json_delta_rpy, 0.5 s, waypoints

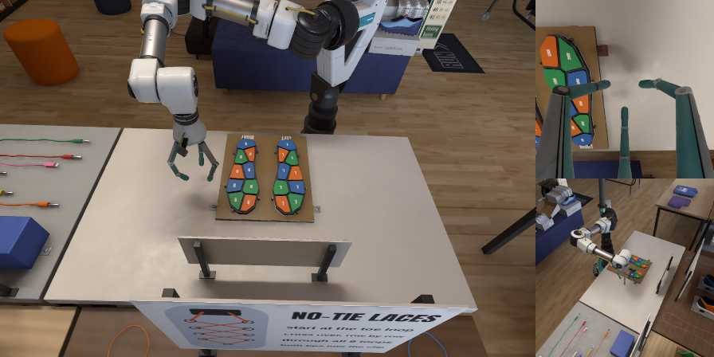R 88 -640 60, 0 0 -100, -94 -34 0, 62, tips 0 -38 200, 32 19 200, -32 18 199. Base. Camera 642 -848 733, -48 41 -78, 62 78 3

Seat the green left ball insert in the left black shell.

{"arm": {"position": {"x": 0.1, "y": -0.5, "z": 64.5}, "grip": 0.44, "thumb": {"thumb_x": 0.0, "thumb_y": -7.6, "thumb_z": 0.0}, "index": {"index_x": 6.9, "index_y": 3.6, "index_z": 0.0}, "middle": {"middle_x": -7.0, "middle_y": 4.5, "middle_z": 0.0}}, "base": {"forward": 0.0, "left": -0.1, "turn_left": 0.0}}
